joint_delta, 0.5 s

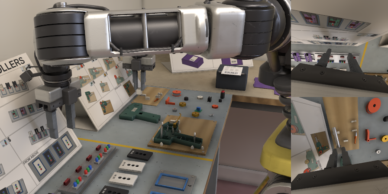R joints 74 23 -84 57 -104 82 -75, 572 -181 59, 2 -3 -100, -94 -34 -1, 15. L joints 91 51 -106 92 90 -75 46, 475 278 100, 0 0 -100, 11 -99 0, 52. Torso joints 414. Base. Camera -163 810 495, 54 -76 -36, -82 -58 -1

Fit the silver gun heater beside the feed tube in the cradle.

R495565495817488558759494 B500500500
